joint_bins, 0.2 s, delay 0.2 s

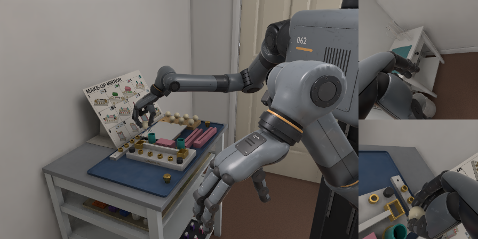R joints -11 47 9 108 37 -63 18, 497 -505 908, 0 -1 -100, 98 -22 0, 20, tips 17 30 123, 25 66 125, 6 67 124, -14 43 56. L joints 5 0 -12 140 -7 -109 10, 453 203 1042, 0 0 -100, -100 0 0, 96, tips 17 13 122, 29 -106 123, 6 -107 125, -18 -107 121. Torso joints 712. Camera 627 522 1346, -24 -89 -38, -96 28 -4

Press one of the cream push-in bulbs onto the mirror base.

135 120 113 121 113 133 136 12 128 128 128 128 128 128 128 128 128 128 128 128 128 128 127 128 128 128 128 255 128 128 128 128 128 128 128 128 128 128 128 128 128
